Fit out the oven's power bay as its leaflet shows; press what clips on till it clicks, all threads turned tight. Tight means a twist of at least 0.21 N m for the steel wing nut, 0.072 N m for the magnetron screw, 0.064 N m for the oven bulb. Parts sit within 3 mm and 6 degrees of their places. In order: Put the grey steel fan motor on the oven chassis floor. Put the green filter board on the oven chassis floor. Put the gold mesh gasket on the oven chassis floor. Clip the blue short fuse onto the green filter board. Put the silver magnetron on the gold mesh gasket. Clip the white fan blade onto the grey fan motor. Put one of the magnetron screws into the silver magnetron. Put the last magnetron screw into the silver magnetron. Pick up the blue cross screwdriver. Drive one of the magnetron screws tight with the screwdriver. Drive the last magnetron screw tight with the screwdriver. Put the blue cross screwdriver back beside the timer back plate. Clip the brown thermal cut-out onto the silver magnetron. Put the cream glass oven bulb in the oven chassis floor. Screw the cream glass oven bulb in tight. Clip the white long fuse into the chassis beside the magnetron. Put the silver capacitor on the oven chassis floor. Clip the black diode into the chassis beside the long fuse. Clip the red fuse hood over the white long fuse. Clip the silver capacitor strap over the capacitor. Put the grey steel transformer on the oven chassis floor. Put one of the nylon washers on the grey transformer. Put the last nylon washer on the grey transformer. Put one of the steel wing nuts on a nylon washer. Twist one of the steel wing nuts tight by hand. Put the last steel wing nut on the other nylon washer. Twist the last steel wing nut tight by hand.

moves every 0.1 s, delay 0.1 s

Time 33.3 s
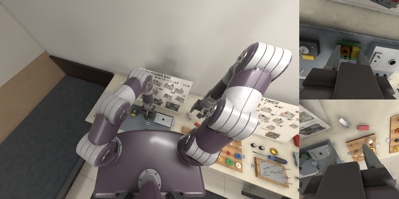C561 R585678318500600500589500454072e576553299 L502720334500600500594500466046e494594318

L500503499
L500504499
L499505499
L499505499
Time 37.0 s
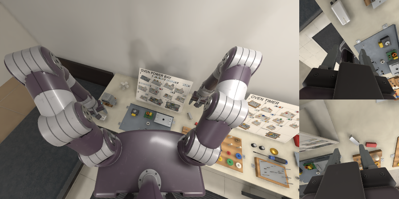C561 R588688340500600500591500459054e577565313 L422679317501600501588499547059e432553296

L499501498
hold
hold
hold
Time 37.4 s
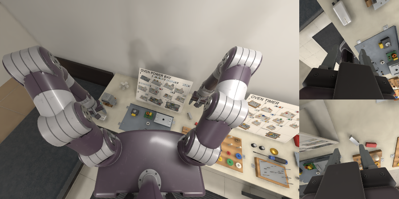C561 R588688340500600500591500459054e577565313 L422678317500600500588500548059e431553296

R500501498 L499501497500500500500
R501501498
R501501498 L500501498
hold
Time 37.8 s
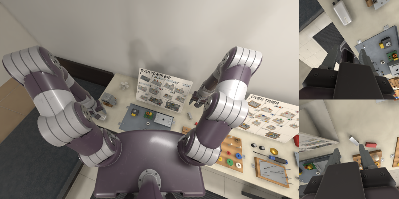C561 R588688340500600500591500459054e577565313 L422679317500600500588500548059e431553296

L500501498
hold
B500501497
B499505489
B498510477
B497516465
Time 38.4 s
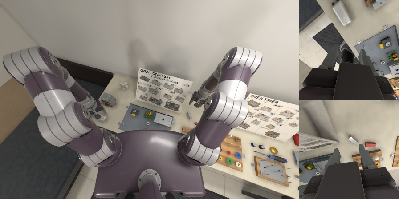C561 R588688340500600500591500459054e577565313 L422679317500600500588500548059e431553296

B496521454
B496525444
B495528435
B495531429
